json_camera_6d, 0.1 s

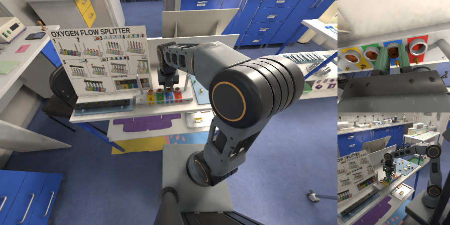R -3 -128 592, 0 52 86, 99 -9 5, 21. Base. Camera 495, 0 -52 -86
{"arm": {"position": [-0.003, -0.128, 0.592], "rotation": [-0.107, -0.851, 0.514, 0.994, -0.092, 0.055], "gripper": 0.021}, "base": [0.000, 0.000, 0.000]}

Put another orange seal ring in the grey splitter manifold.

{"arm": {"position": [-0.002, -0.128, 0.592], "rotation": [-0.107, -0.851, 0.514, 0.994, -0.092, 0.055], "gripper": 0.036}, "base": [0.000, 0.000, 0.000]}
